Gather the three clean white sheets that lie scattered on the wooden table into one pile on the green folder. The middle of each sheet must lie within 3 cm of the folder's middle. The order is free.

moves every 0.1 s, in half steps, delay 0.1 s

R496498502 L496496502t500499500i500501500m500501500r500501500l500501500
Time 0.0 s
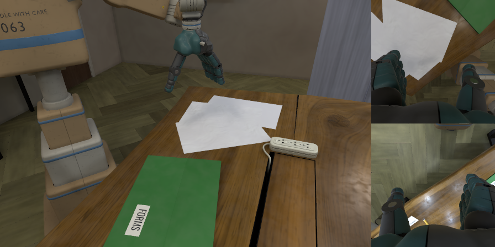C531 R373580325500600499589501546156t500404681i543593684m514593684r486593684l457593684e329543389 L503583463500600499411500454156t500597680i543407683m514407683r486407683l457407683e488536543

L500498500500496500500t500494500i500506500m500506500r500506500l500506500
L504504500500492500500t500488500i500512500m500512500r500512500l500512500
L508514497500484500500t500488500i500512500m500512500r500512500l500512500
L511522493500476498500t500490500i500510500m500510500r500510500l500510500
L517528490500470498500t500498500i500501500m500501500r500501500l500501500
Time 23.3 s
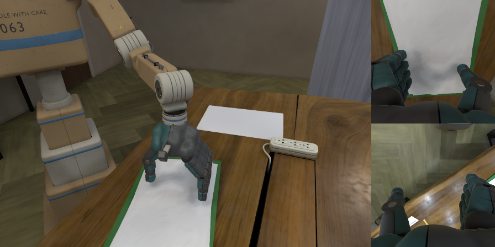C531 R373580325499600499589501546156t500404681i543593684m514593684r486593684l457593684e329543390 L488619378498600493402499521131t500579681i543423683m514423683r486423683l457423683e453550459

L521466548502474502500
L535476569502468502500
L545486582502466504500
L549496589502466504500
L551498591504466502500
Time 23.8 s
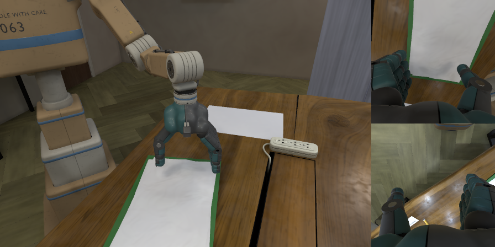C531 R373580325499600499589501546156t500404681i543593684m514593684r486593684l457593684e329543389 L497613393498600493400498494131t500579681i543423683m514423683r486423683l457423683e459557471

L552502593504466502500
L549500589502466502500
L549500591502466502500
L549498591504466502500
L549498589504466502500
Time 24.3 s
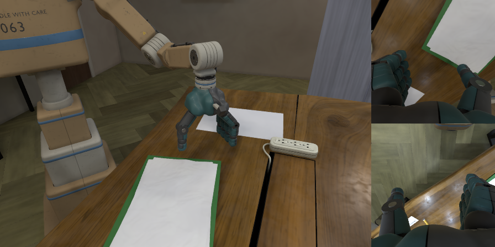C531 R373580325499600499589501546156t500404681i543593684m514593684r486593684l457593684e329543389 L512614418499600495408497462131t500579681i543423683m514423683r486423683l457423683e469561491

L549498589504466502500
L549500589502466500500
L549500589502466500500
L549498589502468500500
L549498589504468500500
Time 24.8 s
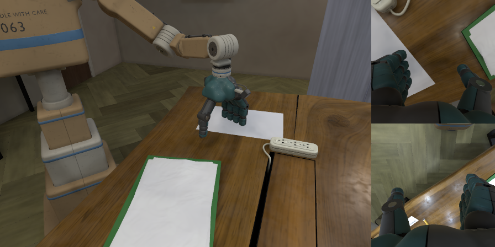C531 R373580325499600499589501546156t500404681i543593684m514593684r486593684l457593684e329543389 L526615443499600497425497434131t500580681i543423683m514423683r486423683l457423683e478558511

L547498590504466500500
L547498590502466500500
L549504587502466498500
L547512584502466498500
L537528569502468500500
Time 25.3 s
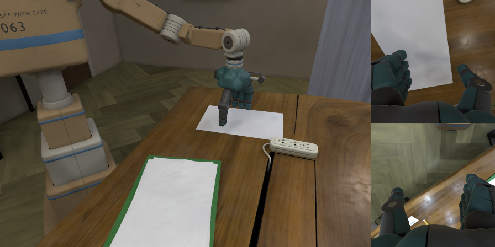C531 R373580325499600499589501546156t500404681i543593684m514593684r486593684l457593684e329543389 L541617467500600499451499413131t500580681i543423683m514423683r486423683l457423683e483550528

L528542553502472500500
L511542527502482498500
L501532508502492498500
L496514500
L496500500500500498500
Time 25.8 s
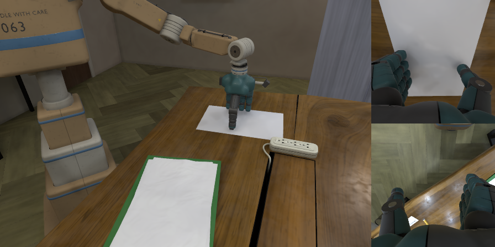C531 R373580325499600499589501546156t500404681i543593684m514593684r486593684l457593684e329543389 L546627476499600500468500405131t500580681i543423683m514423683r486423683l457423683e483551531

L496494500
hold
L496496500
L496498496
L493500493
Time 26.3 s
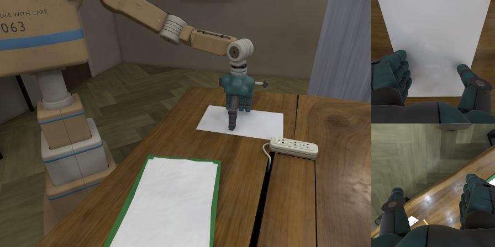C531 R373580325499600499589501546156t500404681i543593684m514593684r486593684l457593684e329543389 L546627476500600500467500405131t500580681i543423683m514423683r486423683l457423683e483551531

L493502495
L496502500
L498502502
Lt500501499
hold
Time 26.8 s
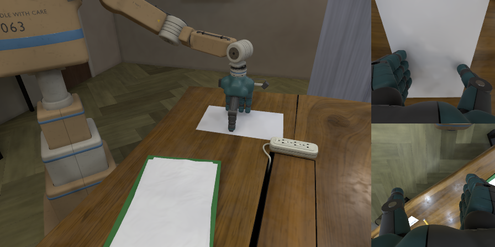C531 R373580325499600499589501546156t500404681i543593684m514593684r486593684l457593684e329543389 L546628475500600500467500405131t500580681i543423683m514423683r486423683l457423683e482552530

hold
Lt500502500
hold
Lt500497500i500503500m500503500r500503500l500503500
Lt500491500i500508500m500508500r500508500l500508500
Lt500488500i500512500m500512500r500512500l500512500
Lt500487500i500512500m500512500r500512500l500512500
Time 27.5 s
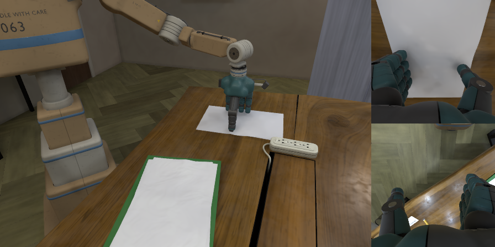C531 R373580325499600499589501546156t500404681i543593684m514593684r486593684l457593684e329542389 L546628475500600500467500405128t500579680i543425683m514425683r486425683l457425683e482552530

Lt500487500i500513500m500513500r500513500l500513500
Lt500487500i500513500m500513500r500513500l500513500
Lt500486500i500513500m500513500r500513500l500513500
Lt500486500i500513500m500513500r500513500l500513500
Lt500486500i500511500m500511500r500511500l500511500
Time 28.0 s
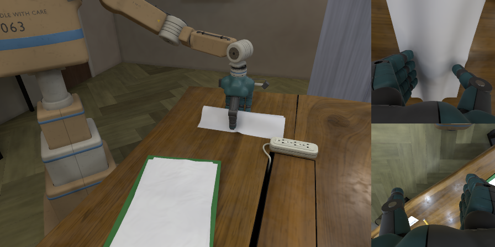C531 R373580325499600499589501546156t500404681i543593684m514593684r486593684l457593684e329542389 L546628475501600500467500405096t500564680i543442683m514442683r486442683l457442683e482552530

Lt500488500i500505500m500505500r500505500l500505500
Lt500494500i500505500m500505500r500505500l500505500
Lt500494500
Lt500494500i500503500m500503500r500503500l500503500
Lt500483499i500507500m500507500r500507500l500507500
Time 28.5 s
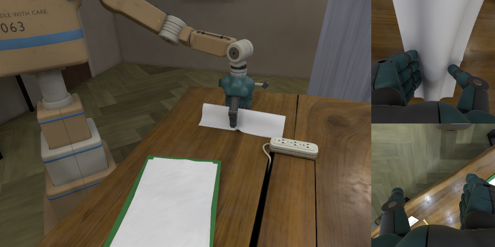C531 R373580325499600499589501546156t500404681i543593684m514593684r486593684l457593684e329542389 L546628475501600500467500405075t500553680i543452683m514452683r486452683l457452683e482552530

Lt500475496i500511499m500511499r500511499l500511499
Lt500479497
Lt500487498i500508499m500508499r500508499l500508499
Lt500496500i500506500m500506500r500506500l500506500
Lt500501502
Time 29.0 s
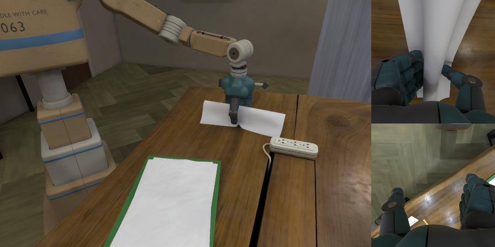C531 R373580325499600499589501546156t500404681i543593684m514593684r486593684l457593684e329542389 L546628475501600500468501405043t500532677i543463682m514463682r486463682l457463682e482552530

L496496500500500500500t500503502i500503501m500503501r500503501l500503501
L496486500498500500500t500504502
L494476501498502498500i500502501m500502501r500502501l500502501
L492448503497506494500
L492420501495508492500
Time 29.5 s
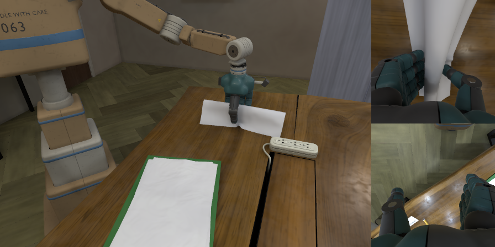C531 R374580325499600499589501546156t500404681i543593684m514593684r486593684l457593684e329543389 L546625475502600500466500406042t500535679i543467683m514467683r486467683l457467683e483551531

L487404489493512491500t500501501
L477402472493520491500
L464422447495528492500
L454452426496532496500
L447476415496534498500i500501500m500501500r500501500l500501500
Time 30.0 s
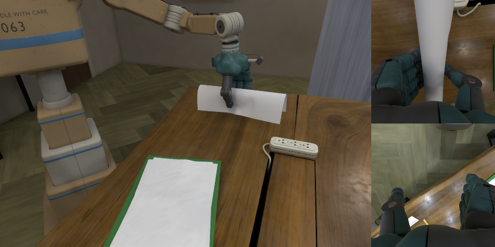C531 R373580325499600499589501546156t500404681i543593684m514593684r486593684l457593684e329542389 L540603466510599493450499414043t500536680i543467684m514467684r486467684l457467684e486542541

L443490411496536498500
L443498411496536498500
L443500411496534500500
L443498411496534500500
L443498411498534498500
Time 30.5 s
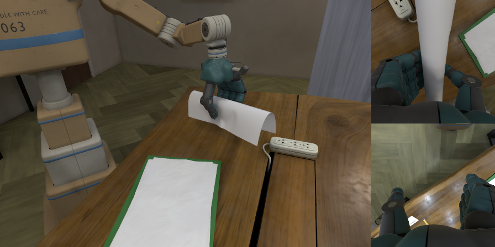C531 R373580325499600499589501546156t500404681i543593684m514593684r486593684l457593684e329543389 L525602441508599487424498435042t500536680i543468684m514468684r486468684l457468684e482553524

L443500411498534498500
L443500411498534498500
L445498411500534498500
L443498411502534498500
L443498409502534500500
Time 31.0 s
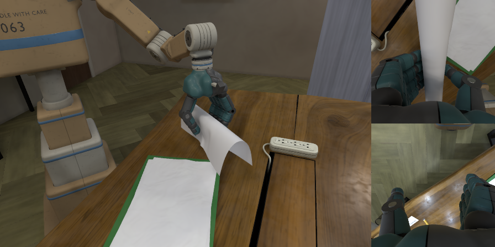C531 R373580325499600499589501546156t500404681i543593684m514593684r486593684l457593684e329543389 L510603416504599485407499464042t500536680i543468684m514468684r486468684l457468684e473561501

L443498409502534500500
L445498411502534500500
L445500411502534500500
L445510413502534498500
L448524419502534498500
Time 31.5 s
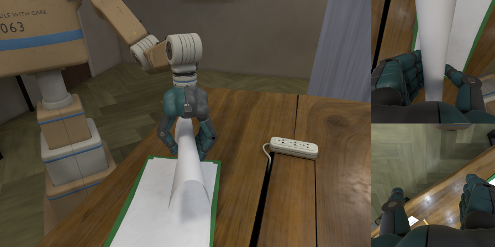C531 R373580325499600499589501546156t500404681i543593684m514593684r486593684l457593684e329543390 L495604390499599488400499497042t500536680i543468684m514468684r486468684l457468684e462558475

L460546438504530498500
L474566460504524498500
L486566483504516498500
L496548498502508498500
L499524506500504498500
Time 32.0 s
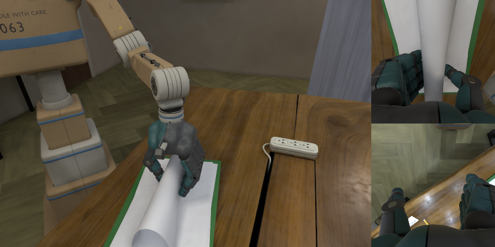C531 R373580324499600499589501546156t500404681i543593684m514593684r486593684l457593684e329543390 L486619377498600494402499521042t500536680i543468684m514468684r486468684l457468684e452551459

hold
hold
hold
Lt500502500i500498500m500498500r500498500l500498500
Lt500516502i500484502m500484502r500484502l500484502
Lt500535502i500469502m500469502r500469502l500469502
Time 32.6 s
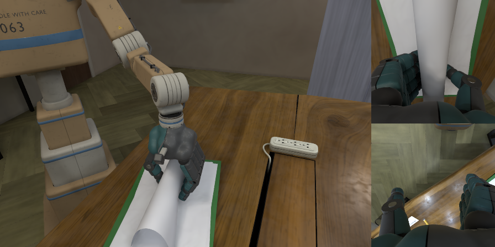C531 R373580325499600499589501546156t500404681i543593684m514593684r486593684l457593684e329543390 L487622377499600494402500522042t500536680i543468684m514468684r486468684l457468684e452551458

Lt500541500i500463500m500463500r500463500l500463500
Lt500533498i500468498m500468498r500468498l500468498
Li500481498m500481498r500481498l500481498
hold
hold
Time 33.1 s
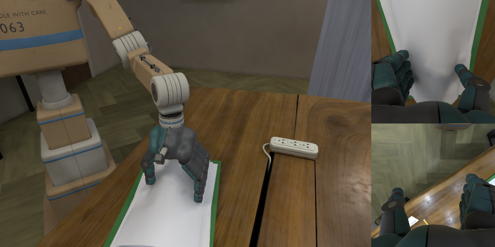C531 R373580325499600499589501546156t500404681i543593684m514593684r486593684l457593684e329543390 L487622377499600494402500522124t500575681i543426684m514426684r486426684l457426684e452551458

L498490504
L498478504
L495458509
L490434517
L483420530
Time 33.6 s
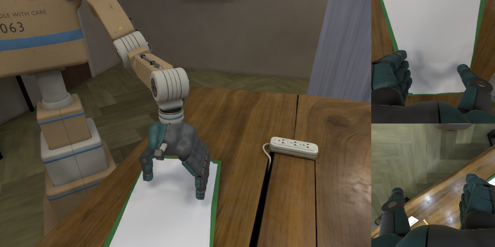C531 R373580324499600499589501546156t500404681i543593684m514593684r486593684l457593684e329543390 L487617378499600493402500522131t500580680i543423684m514423684r486423684l457423684e452552459

L474420543500500502500
L473438549
L480458540
L487476525
L491490511
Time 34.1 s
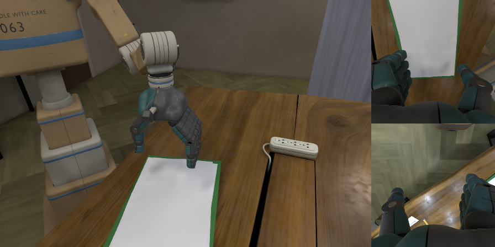C531 R373580325500600499589501546156t500404681i543593684m514593684r486593684l457593684e329543389 L482600388499600492402501521131t500580680i543423684m514423684r486423684l457423684e454559468

hold
hold
hold
hold
hold
L500496504
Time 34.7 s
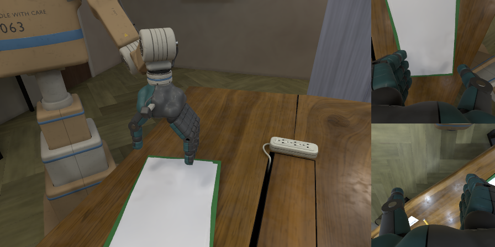C531 R373580325499600499589501546156t500404681i543593684m514593684r486593684l457593684e329543389 L481599389498600493402500522131t500580680i543423684m514423684r486423684l457423684e454559468

hold
L498498504
hold
hold
hold
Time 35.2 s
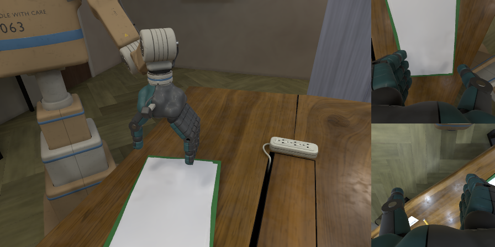C531 R373580325499600499589501546156t500404681i543593684m514593684r486593684l457593684e329543390 L481599389498600493402500522131t500580680i543423684m514423684r486423684l457423684e454559468

hold
hold
hold
hold
hold
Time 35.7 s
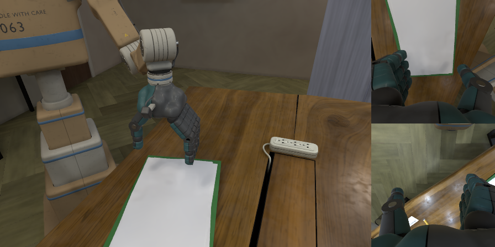C531 R373580325499600499589501546156t500404681i543593684m514593684r486593684l457593684e329543390 L481599389498600493402500522131t500580680i543423684m514423684r486423684l457423684e454559468

hold
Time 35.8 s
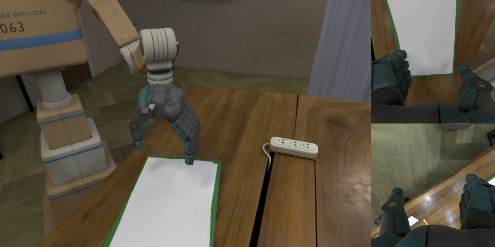C531 R373580325499600499589501546156t500404681i543593684m514593684r486593684l457593684e329543390 L481599389498600493402500522131t500580680i543423684m514423684r486423684l457423684e454559468

hold
L498496502
done
